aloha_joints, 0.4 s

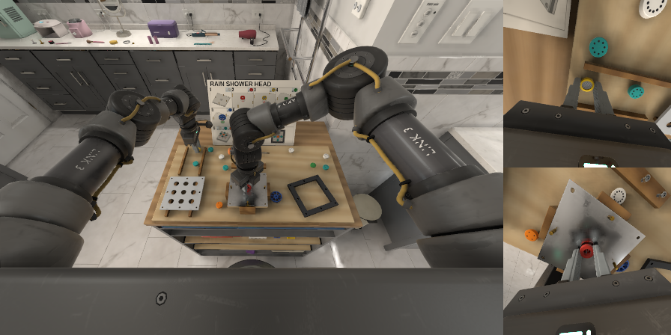R joints 96 -6 -117 97 -62 3 148, 439 14 81, 0 0 -100, 70 -71 0, 24. L joints 85 7 -132 32 -59 32 36, 683 267 29, 0 0 -100, -100 1 0, 25. Torso joints 821. Base. Head 0 54. Camera 123 0 647, 58 0 -81, 0 -100 0
[1.477, 0.119, -2.310, 0.567, -1.021, 0.550, 0.636, 0.23, 1.680, -0.098, -2.034, 1.699, -1.086, 0.050, 2.577, 0.21, 0.821, 0.000, 0.000, 0.000, 0.001, 0.949]

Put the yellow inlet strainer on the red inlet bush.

[1.477, 0.118, -2.311, 0.565, -1.021, 0.551, 0.636, 0.18, 1.670, -0.098, -2.041, 1.683, -1.082, 0.047, 2.563, 0.19, 0.821, 0.000, 0.000, 0.000, 0.001, 0.949]
